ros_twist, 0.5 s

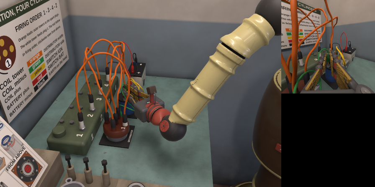R 499 -495 935, -10 -99 -7, -99 10 3, 12. Base. Camera 969 184 1471, -51 -65 -55, -78 62 0

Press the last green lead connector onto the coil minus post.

twist: {linear: {x: -0.002, y: -0.015, z: -0.008}, angular: {x: -0.03, y: 0.01, z: -0.01}}
gripper: {position: 0.008}
cmd_vel: {linear: {x: 0.000, y: 0.000}, angular: {z: 0.000}}
